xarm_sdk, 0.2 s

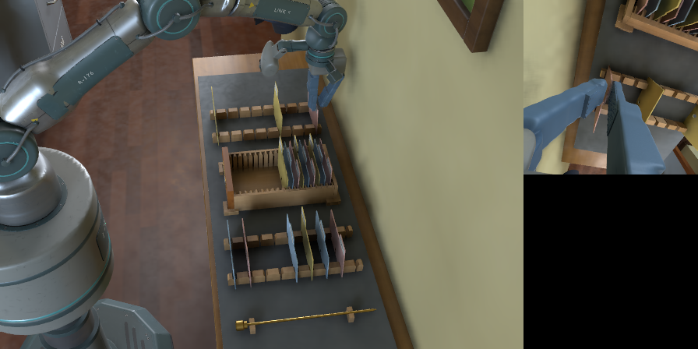R 729 149 110, -2 0 -100, -99 13 2, 8. Base. Camera 305 -898 1041, 18 66 -73, 97 -26 1
arm.set_servo_cartesian([729.2, 149.0, 109.8, 179.0, -0.4, -97.4])
arm.set_gripper_position(76)
base.move(0.0, 0.0, 0.0)

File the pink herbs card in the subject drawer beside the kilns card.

arm.set_servo_cartesian([733.5, 149.1, 93.1, 179.5, 0.0, -97.4])
arm.set_gripper_position(85)
